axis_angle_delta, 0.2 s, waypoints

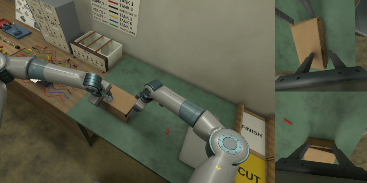R 665 -20 945, 5 26 -96, -98 18 0, 99. L 627 151 957, 26 -5 -96, -95 16 -27, 68. Base. Camera 244 -118 1687, 59 14 -80, 36 -93 10

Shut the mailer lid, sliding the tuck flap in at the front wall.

right position: 0.0 0.0 -0.8; rotation: -0.96 0.19 0.18 0.7; gripper: 10.0
left position: -0.3 0.0 -1.5; rotation: 0.14 0.99 0.00 5.5; gripper: 6.8
base: 0.0 0.0 0.0
